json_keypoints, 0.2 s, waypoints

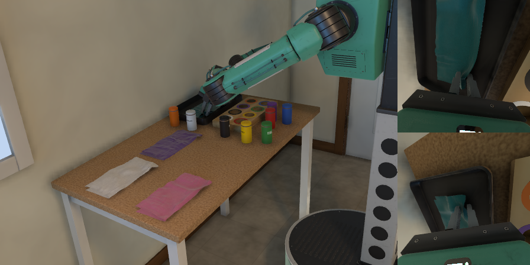R 691 -82 28, 42 0 -91, -91 0 -42, 17. L 688 84 29, 42 1 -91, -91 0 -42, 16. Base. Camera -386 1530 779, 55 -71 -43, -81 -58 -8
{"right": {"points": [640.3, -81.9, 137.2, 707.2, -81.8, 35.9, 673.9, -81.8, 20.5]}, "left": {"points": [637.7, 82.6, 138.1, 672.0, 84.0, 21.7, 704.8, 84.1, 37.0]}, "base": [0.0, 0.0, 0.000]}

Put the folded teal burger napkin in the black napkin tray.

{"right": {"points": [639.0, -81.6, 140.1, 710.9, -81.7, 41.1, 667.6, -81.7, 21.1]}, "left": {"points": [634.3, 82.8, 140.7, 666.7, 83.7, 23.2, 704.8, 83.9, 41.3]}, "base": [0.1, -0.1, 0.000]}
